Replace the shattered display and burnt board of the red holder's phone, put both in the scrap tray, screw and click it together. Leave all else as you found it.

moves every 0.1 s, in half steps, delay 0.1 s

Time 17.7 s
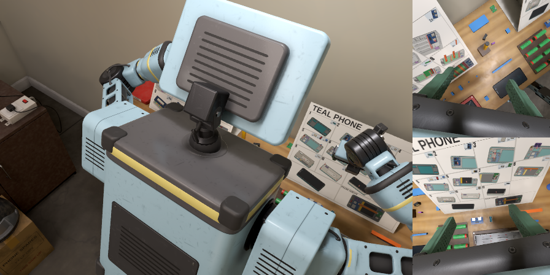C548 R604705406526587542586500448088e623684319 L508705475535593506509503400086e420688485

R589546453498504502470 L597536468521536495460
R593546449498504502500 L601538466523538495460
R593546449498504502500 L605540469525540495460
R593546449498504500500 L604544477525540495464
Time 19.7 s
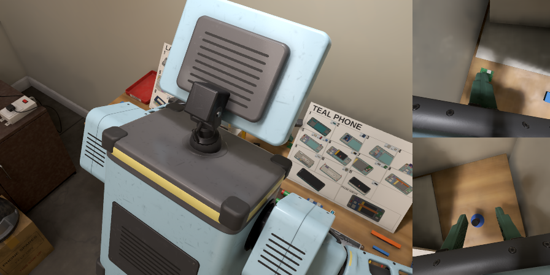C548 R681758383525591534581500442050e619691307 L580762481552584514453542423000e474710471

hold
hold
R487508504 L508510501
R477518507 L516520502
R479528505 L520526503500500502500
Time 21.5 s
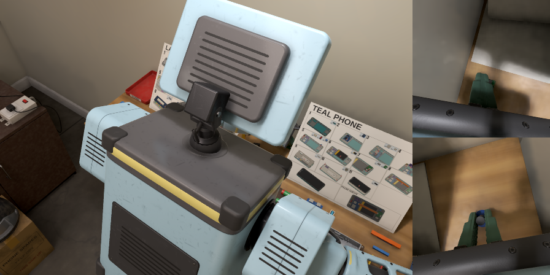C548 R677768384525591534581500442013e618695307 L582770481547587513451539422000e481711467

L475508489496500516500
L473508489494500517500
L471508488494500517500
L471508488496500516500
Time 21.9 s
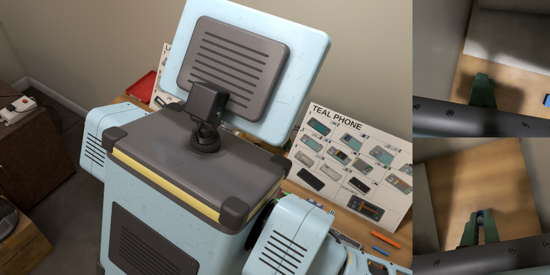C548 R677768384525591535581500442011e618695307 L578770478538592510447531421000e481710467

L471508488496500518500
L473508487494500517500
R500498500 L475508487494500517500
R500490500 L477508489496498516500
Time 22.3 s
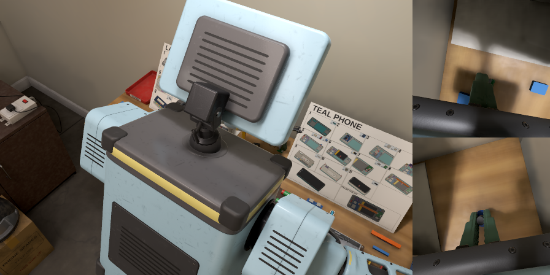C548 R677768384525591535581500442010e618694307 L572770476527596507443522420000e481709467

R500478500 L479508491496498514500
R500466500 L481506494497500512500
R500460500 L485506494497500510500
R500464502 L490506497
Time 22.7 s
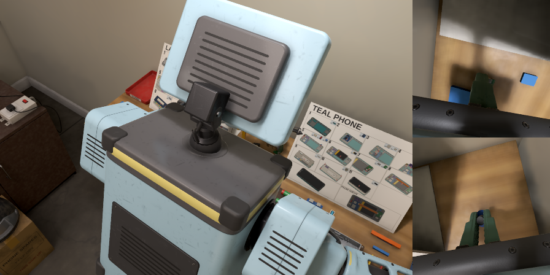C548 R677764384525591534581500442010e618693306 L569770474519598506442516420000e482708467

R500474502
R500486500 L498500500
L498494500500500502536
L492488497499500510500
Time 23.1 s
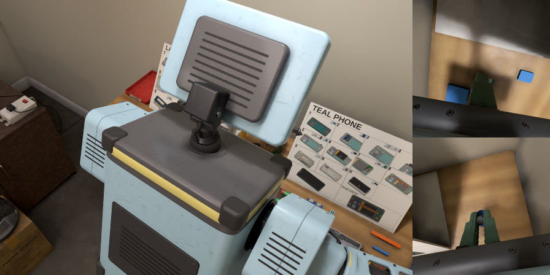C548 R677758384525591534581500442010e618691305 L568770474517598505442514420000e482708467

L489484493497500520500
L487480490497500526500
L487482488497500526500
L491488495498500516500
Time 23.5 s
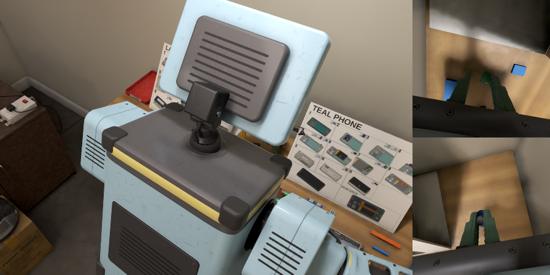C548 R677758384525591534581500442010e618691305 L565767472504600503441505420036e486705466

hold
hold
hold
hold
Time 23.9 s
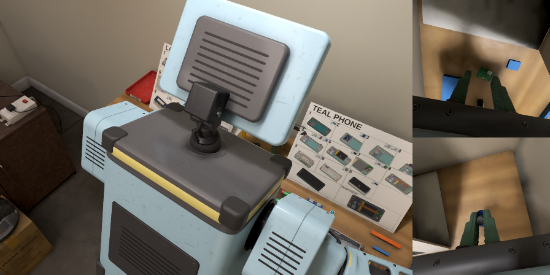C548 R677758384525591534581500442010e618691305 L564766472497600502441500420036e489703465

L499504496500508500480e497496506
L495508491500518500500
L493512491500524500500
L491512489500528500500
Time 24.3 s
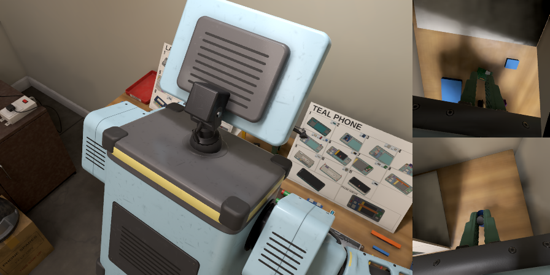C548 R677758384525591534581500442010e619691305 L563767470498600503432500427016e488703466

L493512491500522500500
L497510496500512500500
L498508498
L498508498
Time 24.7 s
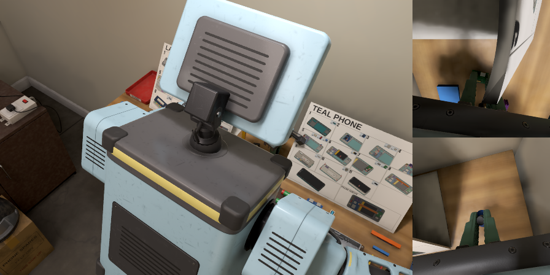C548 R677758384525591534581500442010e619691305 L562769469498600503424500435016e487705466

L500510500
L500510500
L500506500
hold
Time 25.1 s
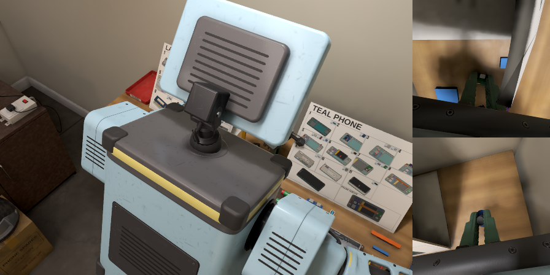C548 R677758384525591534581500442010e618691305 L562771469498600503424501435016e487705466

hold
L500504500500500500497
hold
L500504500500500500497
L498504500500500500497
hold
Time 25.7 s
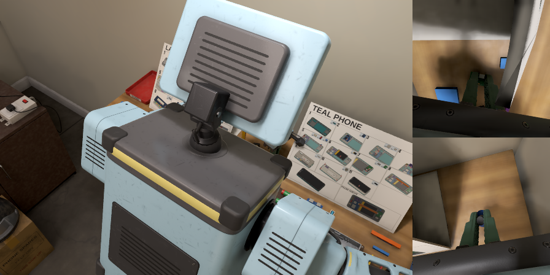C548 R677758384525591534581500442010e618691305 L562771469498600503424501435013e487705466

L498504500500500502497
hold
hold
hold
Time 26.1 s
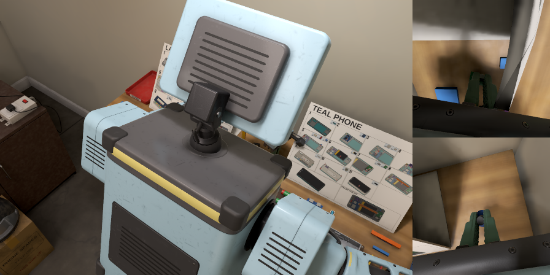C548 R677758384525591534581500442010e619691305 L562771469498600503424500435008e487705465

hold
L500498500
L498492500
L498482502
L498476504
L498472504
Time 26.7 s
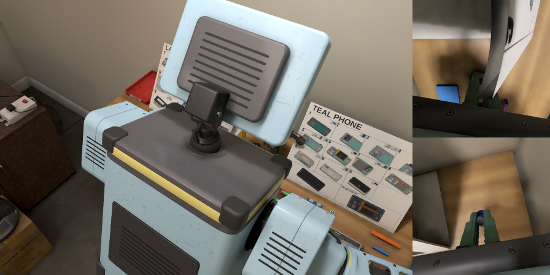C548 R677758384525591535581500442010e618691305 L562768469498600503424500435008e487704467

L498474504
L500484502
hold
hold
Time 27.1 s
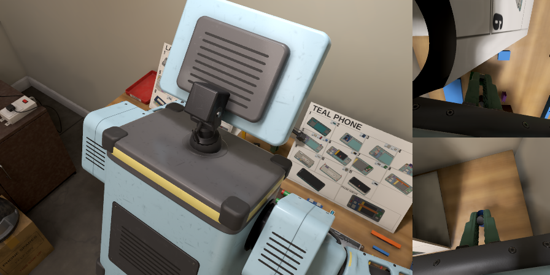C548 R677758384525591534581500442010e619691305 L562764470498600503424500435008e486703468

R485490492 L491492491500490500500
R468480482 L482482480498480500500
R450466467 L470470464498470498500
R435458459500498502500 L462466447500468500500
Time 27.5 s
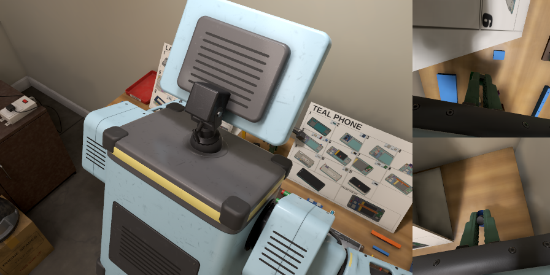C548 R673755382525590534581500442010e618688301 L559761467498600502431500427008e484703469

R420456466500496502500 L458472432500480500500e472506515
R410464481500490502500 L457480422500492500500e477506509
R403478506498478502500 L460484414
R402488528496466503500 L471486410
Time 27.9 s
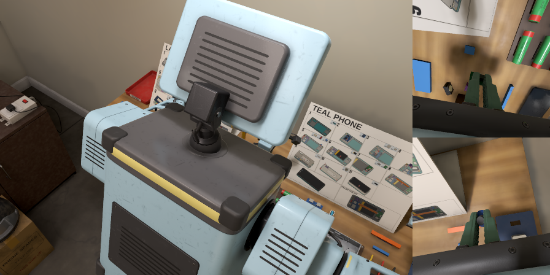C548 R655747376523591536584500446010e613676289 L550755452498600503441501419008e478705472

R404498542496462503500 L493492408
R407500549498462502500 L517496409
R407502551498464502500 L537502414
R407500551500464502500 L546506425
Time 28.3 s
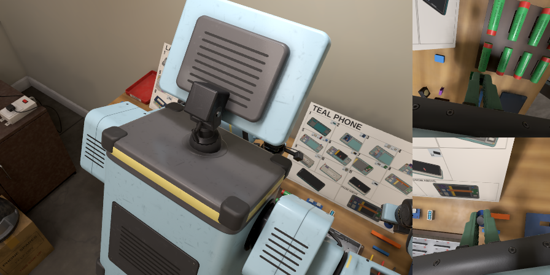C548 R635746384512592538596500471010e613676289 L550754433498600502441501419008e482708468

R407500551502464500500 L542504443
R407500549502464500500 L529502461
R407500549502464500500e513534538 L515502480
R413500548504464501500e513532542
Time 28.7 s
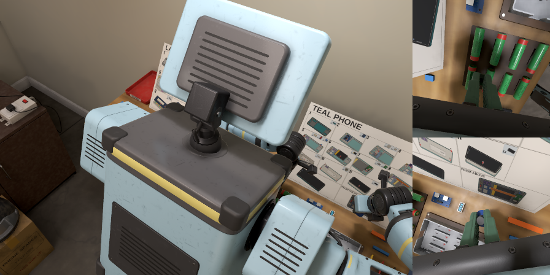C548 R615746395501591540600500497010e616683295 L558755421497600502441500419008e493708459

R430500540504472501500e510528534
R450500526502482500500e507520527
R474500513502490500500
hold
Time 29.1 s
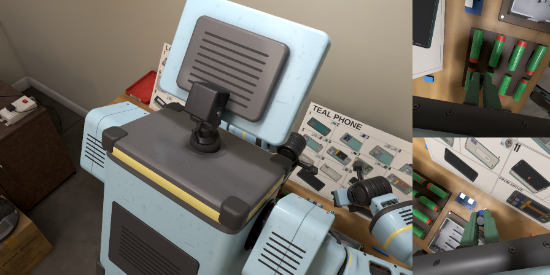C548 R601746402493591542599500516010e618689303 L558755421498600502441500419008e493708458

hold
hold
R500500500 B500501500
B499504500
L500500500 B498507500
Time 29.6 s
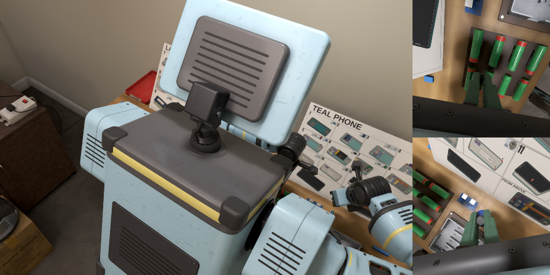C548 R601746403493590542599500516010e618689303 L558755421498600502441500419008e492708458

B497511500
B496515500
B495519500
B495522500
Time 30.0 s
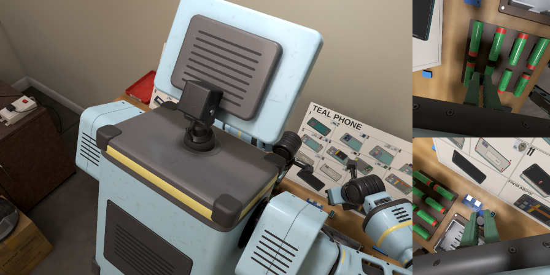C548 R597746404493590542599500516010e614689305 L554755423498600502441500419008e489708460

B494525500
B493527500
B492530500
B491533500
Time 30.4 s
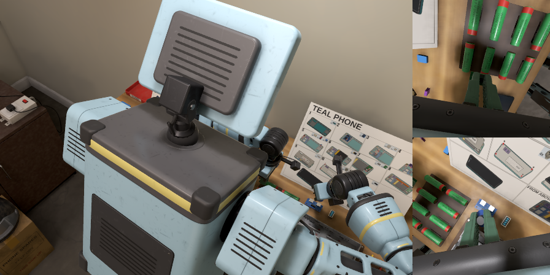C548 R585746409493590542599500516010e601689310 L542755428498600502441500419008e476708465

B491535500
B491536500
B491537501
B490538501
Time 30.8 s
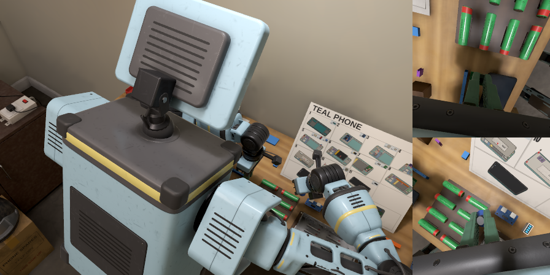C548 R570746415493590542599500516010e586689316 L528755433498600502441500419008e461708471

B490539500
B490539500
B490539500
B490539500
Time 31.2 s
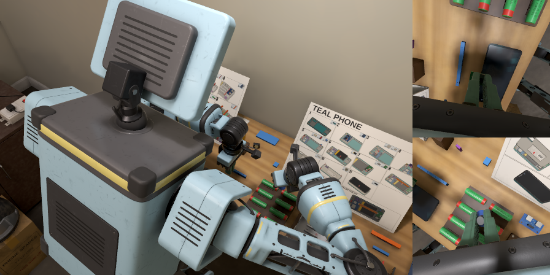C548 R556746420493590542599500516010e574689321 L513755439498600502441500419008e448708476

B491537500
B491536500
B491534500
B492532500
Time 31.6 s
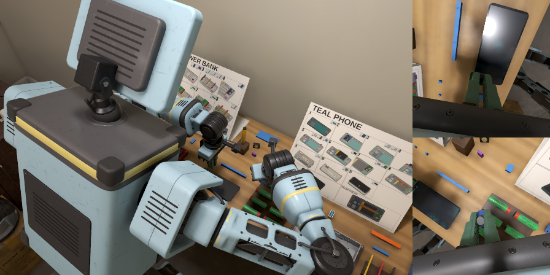C548 R541746427493590542599500516010e558689327 L498755445498600502441500419008e433708482

B493530500
B493527500
B494524500
B495521500
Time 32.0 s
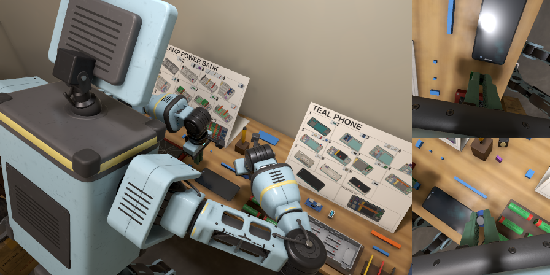C548 R527746432493590542599500516010e543689333 L484755451498600502441500419008e418708488

B495518500
B496514500
B497510500
B498507500
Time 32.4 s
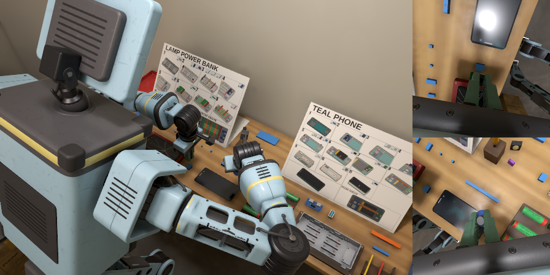C548 R520746435493590542599500516010e537689336 L477755453498600502441500419008e412708490

hold
hold
hold
L504516499
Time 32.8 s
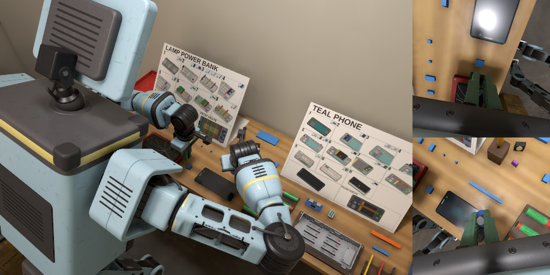C548 R519746435493590542599500516010e536689336 L476755454498600502441500419008e411708490

L504530497
L507544495
L509550495500498500500
L506544499
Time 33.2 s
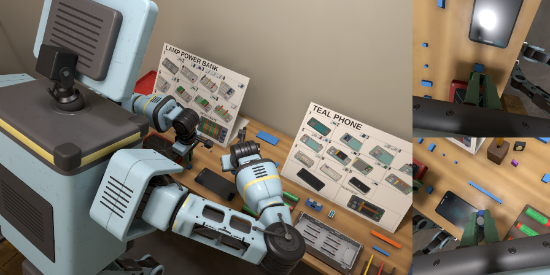C548 R519746435493590542599500516010e536689336 L477760453498600502441500419008e411711489

L502534500
L500522500500500500500
L500514500
hold
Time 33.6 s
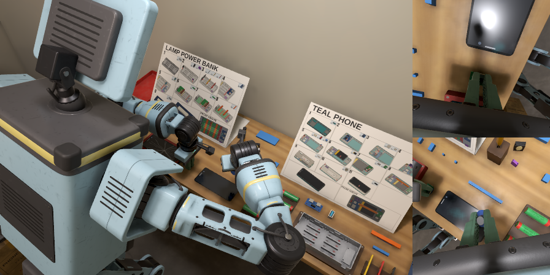C548 R519746435493590542599500516010e536689336 L478768453497600502442500419008e411714487

hold
L498502500500500500507
hold
L500500500
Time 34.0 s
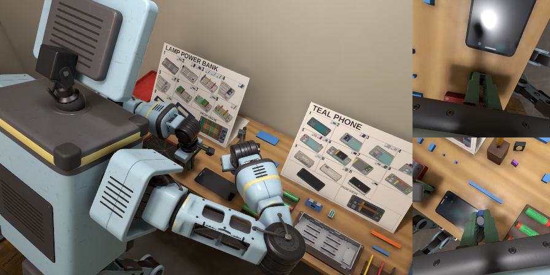C548 R519746435493590542599500516010e536689336 L478769453497600502442500419015e411714487

hold
hold
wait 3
L500484500
L498466502
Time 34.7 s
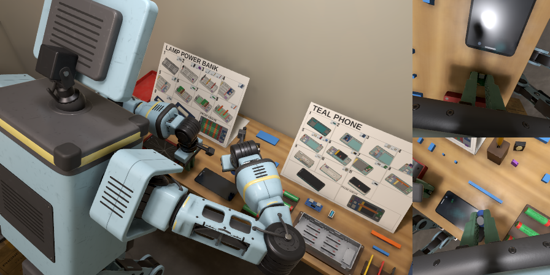C548 R519746435493590542599500516010e536689336 L478769453497600502442500419015e411714487

L485448510498500498500
R498500502 L469442524495500493500
R485502510500496500500 L446458544491500489500
R465504520498490500500 L426478557488500484535
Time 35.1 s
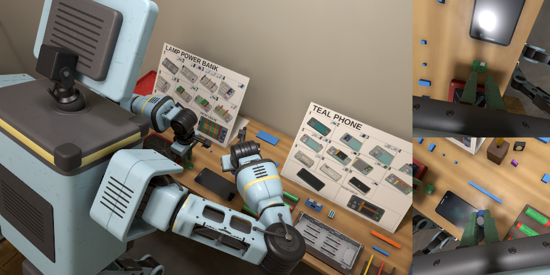C548 R519746435493590542599500517010e537690337 L473758456501600500442500419015e403712495

R441508535496482499500 L417490564486500482500e376510569
R422510547496476498500 L417490564486500482500e369504560
R408512555498472498500 L417490564486500482500
R402512558498470500500 L418490562486502482500
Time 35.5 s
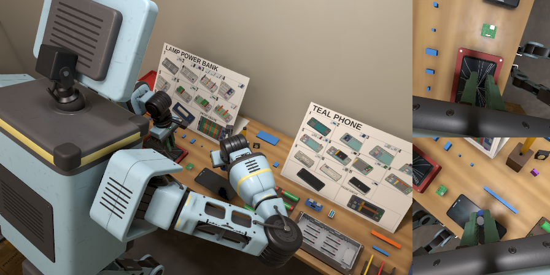C548 R505747443488591539595500531010e537700351 L456755470514598490442500419026e375713508

R398514560498468500500 L417488564488502482500
R400514560498470500500 L417490564488500484500
R400514560500470500500e477536606 L422490561488500484500
R400512560500470500500 L431490554488500484500
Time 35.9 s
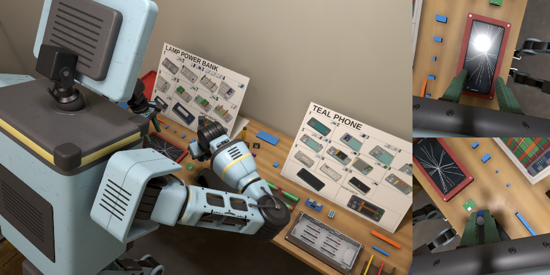C548 R486750455480592534587500550010e535708368 L440753482525595482442500419050e353712511

R400512558502468502500 L446492542491500489500
R400512558502468502500 L464494528495500493500
R402512558502470502500 L482498514497500496500
R402512558502472502500 L495500505
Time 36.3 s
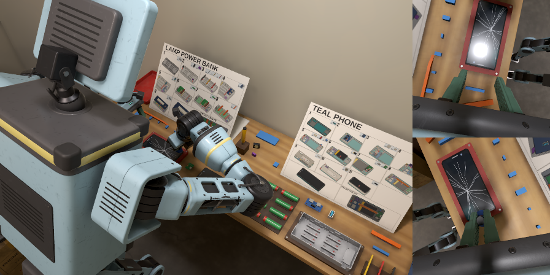C548 R462753469471591528571500571010e524715396 L428751491534591476442500419050e332707510

R408518555504476502500
R419522550504482502500
R441526539502490500500
R463522525
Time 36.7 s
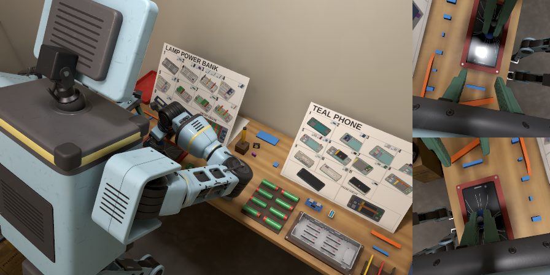C548 R445757479466591525559500581010e514718408 L428751491535591475442500419050e332707510

R484514512
hold
hold
hold
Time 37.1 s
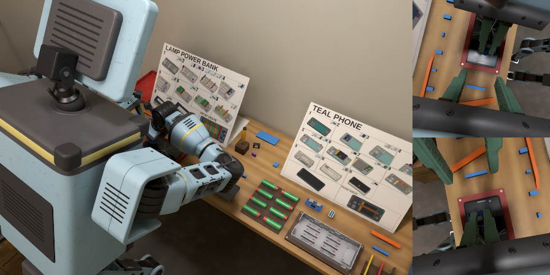C548 R440760483466591525558500582010e510719411 L428751491535591476442500419050e332707510

R502508500
R506516499
R506518499
R502512500
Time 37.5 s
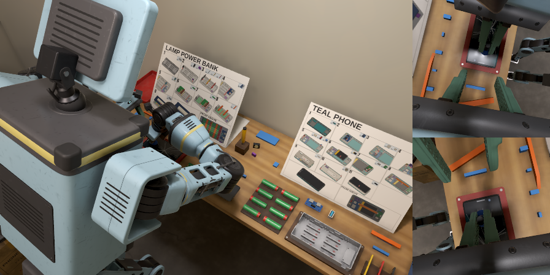C548 R440761482466591525558500582010e510720411 L428751491535591476442500419050e332707510

R500508500
hold
hold
R500502500498498500530
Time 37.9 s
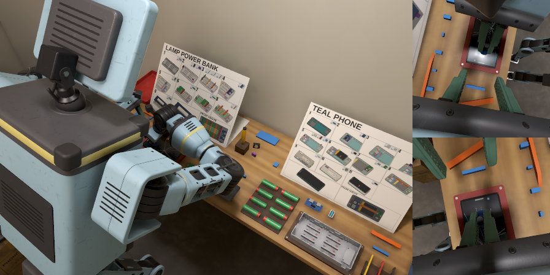C548 R441763483466591525558500582010e510721410 L428751491535591476442500419050e332707510

hold
R500502500500500500500
hold
hold
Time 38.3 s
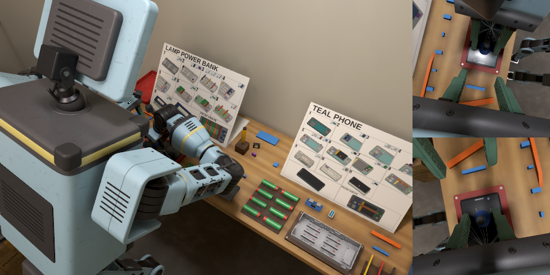C548 R441763482466591524558500582040e510721410 L428751491535591475442500419050e332707510

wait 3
R502492498
R505480495
R515466490e521480495
R528454483504500501500
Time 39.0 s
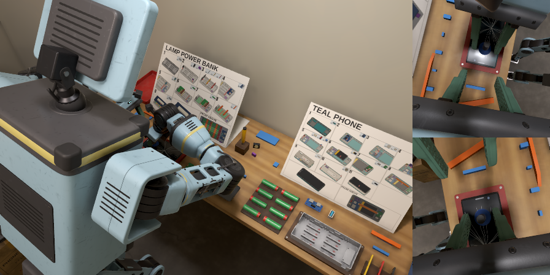C548 R441760482465591524557500582040e512719410 L428751491535591475442500419050e332706509

R548456474512500502500 L507504495
R565474462520498504500 L520512484
R574486459524498505500 L538520473
R570490460524498503500 L553528460500500502500
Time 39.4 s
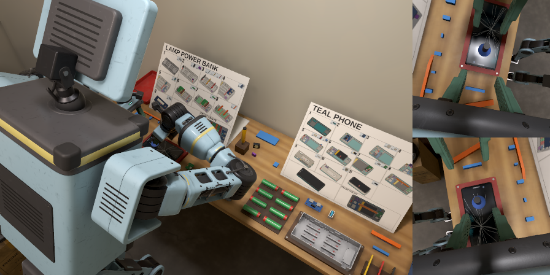C548 R453753475464587533557493582040e523717395 L430752489535591475442500419050e336709509

R556492469520498503540 L555534461
R541494477514498502540 L544534467
R524496487508500501540 L529534477500500500484
R509498495502500500540 L520530484
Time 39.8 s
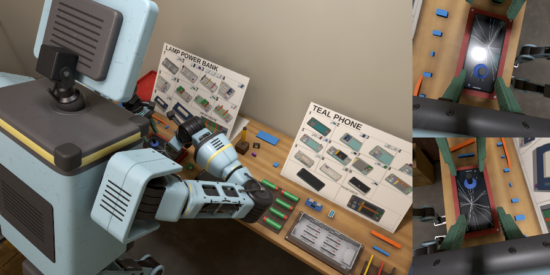C548 R464751469462581544556483581069e529715381 L441759482534591475442500419050e347716508

R500502500500500500534 L513524492
hold
hold
L500500500
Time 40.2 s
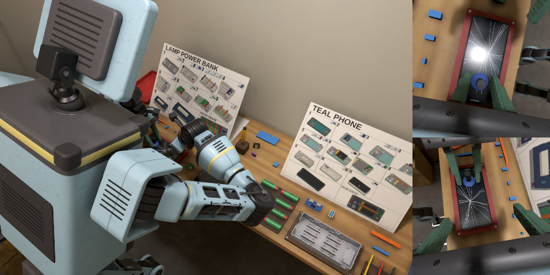C548 R464751469462581544557483581110e529715381 L443763480534591475441500419034e349718507

R500500500
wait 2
R489506509 L500498500500500500466
R474512517 L500498502
R454522528
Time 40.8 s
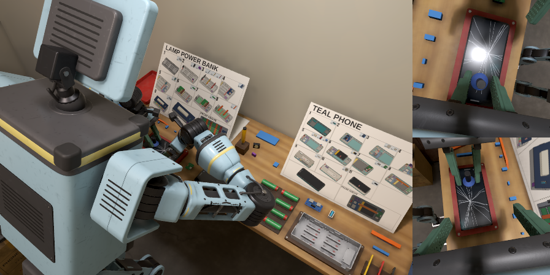C548 R462752470462581544557483581110e527717384 L443763480534591475442500419025e349718507

R443530537
R440532541 L500500500
R445530537
R458524529
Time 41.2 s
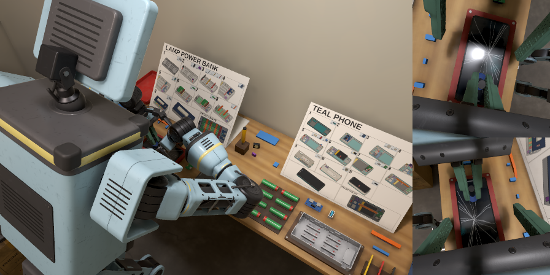C548 R451758478462581544556483581110e519723394 L443763480534591475442500419011e349718507

R475520519
R493516511
R501516508
R507510509 L500502500
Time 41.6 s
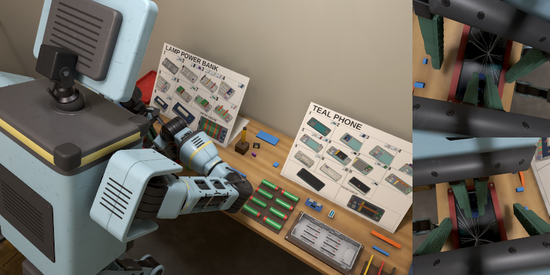C548 R446762482462581544557483581110e516725397 L443763480534591475442500419011e349718507

R510504513e503492506 L500506500
R514506518
R514510518 L500506500500502500500
hold
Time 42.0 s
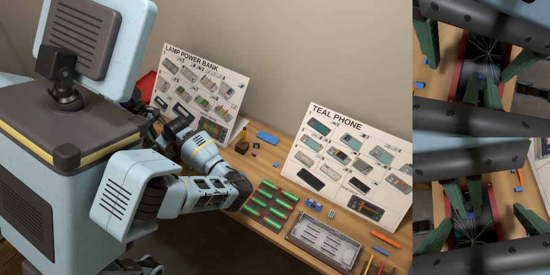C548 R447763483460581543556485581110e516724398 L443763480534591475442500419011e349718507

hold
hold
R512508514
R514508516
